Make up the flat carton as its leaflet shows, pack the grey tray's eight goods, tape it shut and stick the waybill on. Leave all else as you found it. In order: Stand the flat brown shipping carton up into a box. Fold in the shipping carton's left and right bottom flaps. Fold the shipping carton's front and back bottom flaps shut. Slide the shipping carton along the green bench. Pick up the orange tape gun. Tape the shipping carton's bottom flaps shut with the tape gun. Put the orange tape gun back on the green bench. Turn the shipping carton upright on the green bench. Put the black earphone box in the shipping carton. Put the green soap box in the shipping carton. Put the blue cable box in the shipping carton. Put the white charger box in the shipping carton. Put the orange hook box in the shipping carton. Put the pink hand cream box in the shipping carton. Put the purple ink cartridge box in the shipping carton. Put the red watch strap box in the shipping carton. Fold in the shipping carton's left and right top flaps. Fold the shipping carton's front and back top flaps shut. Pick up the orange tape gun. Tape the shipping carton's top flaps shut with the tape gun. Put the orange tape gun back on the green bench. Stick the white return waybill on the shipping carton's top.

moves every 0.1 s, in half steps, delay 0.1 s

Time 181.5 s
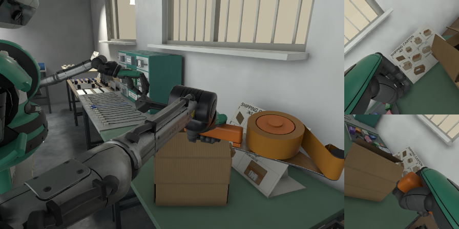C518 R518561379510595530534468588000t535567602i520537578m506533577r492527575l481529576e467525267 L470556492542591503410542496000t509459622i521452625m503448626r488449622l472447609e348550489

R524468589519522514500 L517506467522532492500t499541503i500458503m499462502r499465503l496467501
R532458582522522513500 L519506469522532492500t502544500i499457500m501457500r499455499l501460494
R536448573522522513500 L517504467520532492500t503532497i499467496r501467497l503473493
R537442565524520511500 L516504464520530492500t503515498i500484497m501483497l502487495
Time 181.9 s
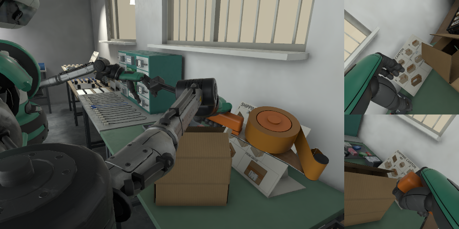C518 R523554398503590544552461576000t535568602i520537578m506533577r492527575l481529576e478528277 L474557485548587507414545524076t509500625i521408628m503409628r486408624l470409608e349550490

R540438560527520510500 L514504464520530492500t503506499r501493498l502493497
R543438558527518510500 L515504466520532492500m500496499
R543438556527516510500e531500547 L517504469522532492500t502500500
R544438554529516508500e526500542 L517506467522532492500
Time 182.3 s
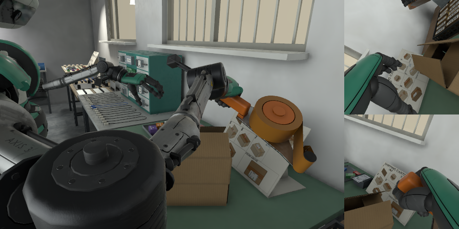C518 R532542411500580561567455559000t535568602i520537578m506533577r492527575l481529576e486530288 L478558478555583508425544550096t512510624i521398625m504398625r487398622l472399604e354552491

R543440550529516508500 L515506466520532492500t501499500
R541440550529514508500 L513504466520530492500t501500500
R538444551531512509500 L515504466521530490500
R536448551531512509500 L515504466520532492500
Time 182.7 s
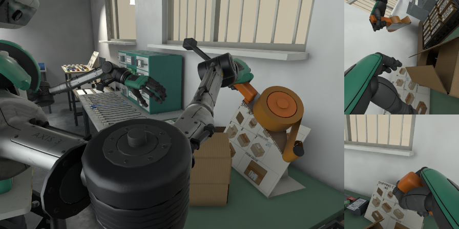C518 R541530423501564577576450541000t535568602i520537578m506533577r492527575l481529576e491531298 L482559470561579508442537572096t514509624i521398625m504398625r487397621l472398604e361557490

R536454553530512511500 L515506468522532492500
R533454554530510511500 L515506468522530492500t501500501
R529460555531510509500 L517506469520530492500
R525462556531510509500 L515504466520532492500
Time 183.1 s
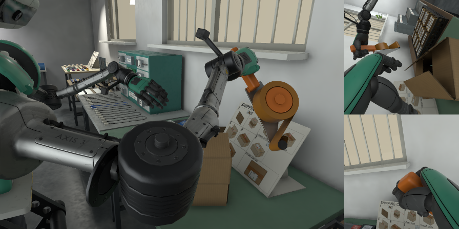C518 R549520435502543590584450522000t535568602i520537578m506533577r492526575l481529576e495536310 L486561463567574506463527589096t514509624i521398625m504398625r487397621l472398604e369560489

R522468560530508511500 L515504466522532492500
R520472561532508511500 L515504468522530492500
R515478565532506511500 L517504469520530492500
R513482566532506511500 L515508466520530492500
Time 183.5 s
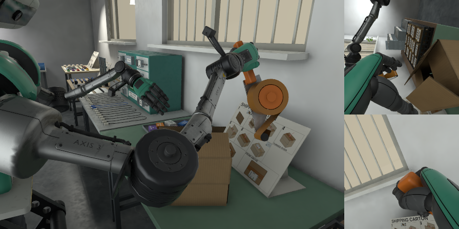C518 R554514446504524597589454508000t535568602i520537578m506533577r492526575l481529575e495546328 L489561457571570502483515597096t515509624i521398625m504398625r487397621l472398604e378562488

R512486570534506511500 L511532457515524495500
R508492567532506513500 L506552450511516496500
R501496545519504508500 L501538465
L499512487
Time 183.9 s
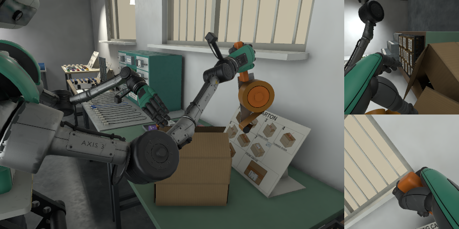C518 R558512462506498600593465494000t535568602i520537578m506533577r492526575l481529575e488554351 L492569447574567497502503600096t515509624i521398625m504398625r487397621l473398604e384565486

L497500495500500500500
L499498496
R498496500
hold
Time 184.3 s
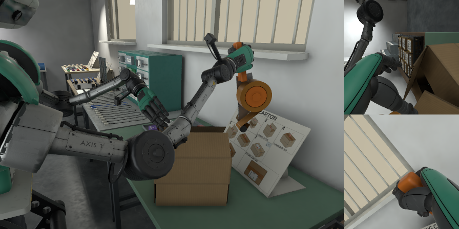C518 R558511462507497600594465492000t535568602i520537578m506533577r492526575l481529575e486555355 L492570446574567497502502600096t515509624i521398625m504398625r487397621l472398604e384566485

hold
L498498502
hold
hold
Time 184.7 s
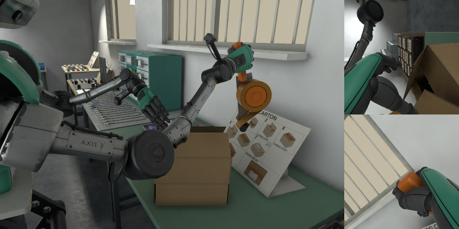C518 R558511463507497600594465492000t535568602i520537578m506533577r492526575l481529575e486555355 L492570447574567497502503600096t515509624i521398625m504398625r487397621l473398604e384566485

R498498500500500500500
hold
R504506499498500502500 L500506500t500494500i500504500m500506500r500506500l500503502
R515522499497500503500 L498518500t500488500i500509500m500511500r500512500l500508504
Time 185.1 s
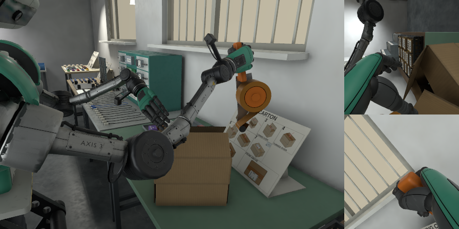C518 R558512463507496600594466492000t535568602i520537578m506533577r492526575l481529575e485556355 L492570447574567497502503600095t515508624i521398626m504398625r487397621l472398604e384566485

R521536498498500508500 L498528500t500488500i500511500m500512500r500512500l500510504
R523542499498500508500 L500532500t500491500i500510500m500505500r500505500
R523542499498500508500 L500532500t500495500i500504500m500505500r500505500l500503501
R523540499498500508500 L498532500i500503500m500504500l500502501
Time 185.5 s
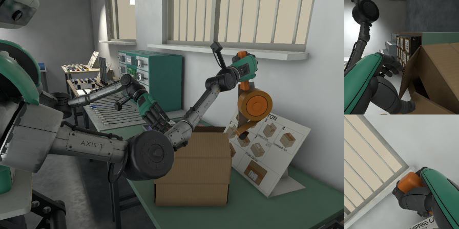C518 R562520463507497600596472492000t535568602i520537578m506533577r492526575l481529575e485556355 L492576447574567497502503600069t515495624i521411626m504410625r487409621l473409608e382567484

R518538500498500508500 L498532500t501496500i500499500m500501500r500505500l500504501
R515538499496500507500 L498532498t502493500i500502500
R510540500497500505500 L498532498t502492500i500503500m500501500
R508538500497500503500 L500534500i500505500r500503500l500502500
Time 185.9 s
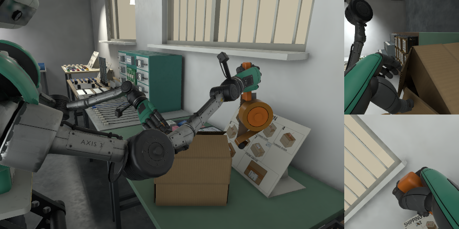C518 R566529462507498600597478493000t535568602i520537578m506533577r492526575l481529575e486555355 L492582447574567497502503600063t514489624i520412626m504412625r487415621l473413609e380570483

R502536500498500502500 L500536500t502495500i501504500m500504500r500504500l500504500
R500534500498502502500 L498534500t502498500i501504500r500498500l500498500
R498534500 L498536500
R498534502500500502500 L500538500t503503501i501500500
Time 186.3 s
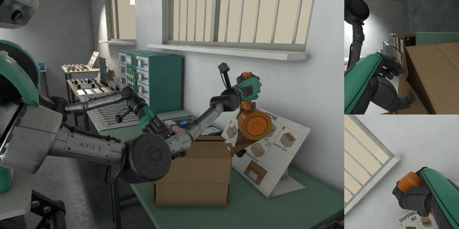C518 R567537462508498600598480492000t535568602i520537578m506533577r492526575l481529575e484558356 L492588447575566497502503600052t512483624i519417625m504416625r487416622l473413609e379571482

R491528502 L500534500t504505501m500499500l500499500
R483518503 L500526500t504506501i502497500
R477508501 L502526502t504507501
R473504502
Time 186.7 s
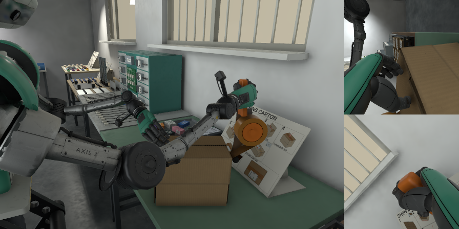C518 R564543462508497600598481492000t535568602i520537578m506533577r492526575l481529575e482562356 L492591446576565496502503600052t511484624i517419625m504415625r487414621l472411609e378573481

R471502502 Lt504506500i504497501m500499500
R471498502e486522491 Li504497501
R471498502 Lt505505500
R471500504t498520481 Li504497501
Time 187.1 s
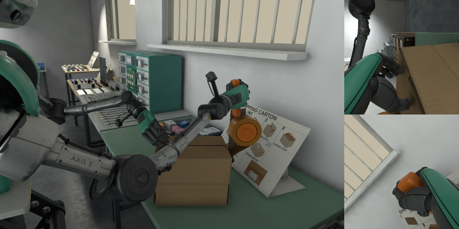C518 R557543462508498600598480492000t535568602i520537578m506534577r492527575l481529576e478568355 L492591446575565495503504600056t510487624i517417625m504414625r487414621l472411609e378573481

R471500504t499520481m500500493 Lt505505501
R472496506499498506500t499520481
R476492505500500508500t499520481r500501495
R480486506500500508500t499520481
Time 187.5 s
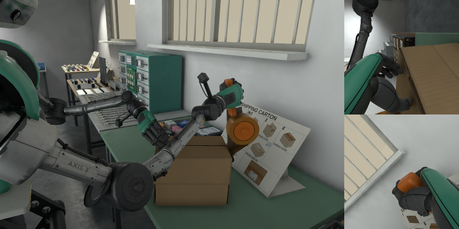C518 R552542462507498600596474493000t536568601i520537578m506534578r492527575l481529576e475572353 L492591446575566495503504600057t510488624i517418625m504414625r487414621l472411609e378573481

R483484504500502510500m500500493
R485482505500502510500
R482482506500502510500
R480476506500502508500 Lt505504500
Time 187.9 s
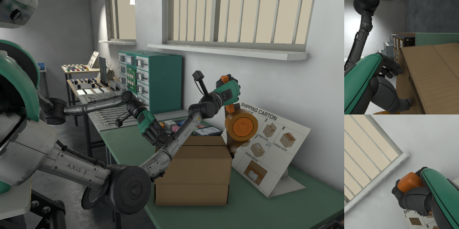C518 R549539462507498600595470493000t537568601i520537578m506534578r492528575l481529576e474573353 L492591446575566495503504600057t510488624i517417625m504414625r487414621l472411609e378573481

R478476506500502508500
R478476506500500508500
R478480506501500506500
R476484505501502506500
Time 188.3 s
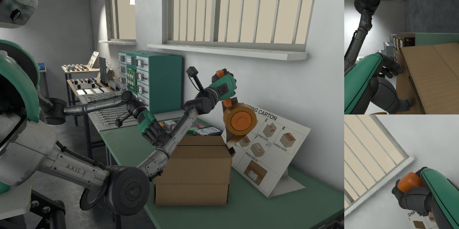C518 R545534462506497600593464493000t537568601i520537578m506534578r492528575l481529576e473574353 L492591446575566495503504600058t510488624i517417625m504414625r487414621l472411609e378573481

R474488505501502506500
R472490504499502506500
R474496505499502506500
R476502505499502506500
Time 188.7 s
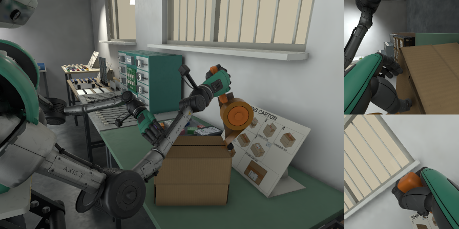C518 R540531462506497600590458493000t537568601i520537578m506534578r492528575l481529576e471576353 L492591446575566495503504600058t510489624i517416625m504414625r487414621l472411609e378573481

R474500505501502504500
R472502504501502504500
R478504506499502504500
R487506505499500504500
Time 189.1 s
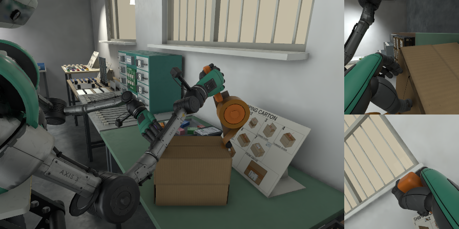C518 R534530462506496600587452493000t538568601i520537578m506534578r492527575l481529576e468578353 L492591446575566495503504600059t511489624i517416625m504414625r487414621l472411609e378573480

R489508504
R481508502
R471508504
R469508504e471520504
